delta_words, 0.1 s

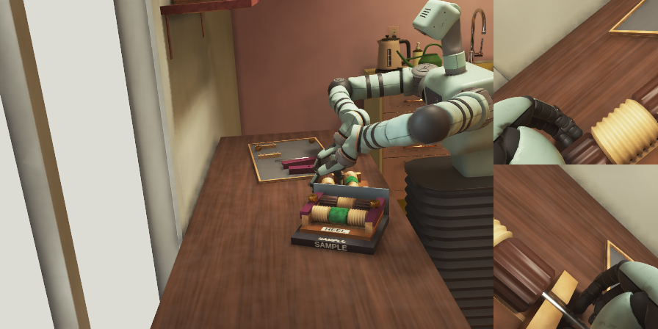R 219 598 1635, -1 100 -7, -99 0 16, 9, tips 15 24 91, 15 54 91, 5 37 57. L 200 587 1482, 3 98 21, 99 0 -12, 52, tips 13 -7 104, 18 -72 105, 3 -72 105. Base. Camera 625, -3 31 95, 100 8 0

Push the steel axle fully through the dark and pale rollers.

R up 2 away 3 tipaway 0 close 1t500501499i500500500m500500504 L right 0 tipaway 0 open 1t500500500i500501500m500501500 B500500500
